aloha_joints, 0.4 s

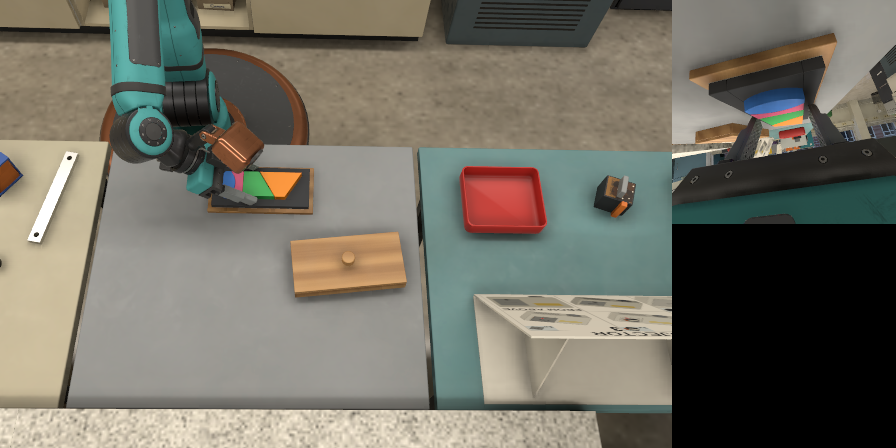R joints -5 -18 132 52 71 -106, 440 198 33, 0 75 -66, -100 0 0, 65. Camera 1022 325 1050, -44 3 -90, 0 100 3
[-0.082, -0.308, 2.309, 0.912, 1.233, -1.856, 0.59]

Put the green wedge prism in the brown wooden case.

[-0.084, -0.314, 2.297, 0.908, 1.240, -1.837, 0.59]
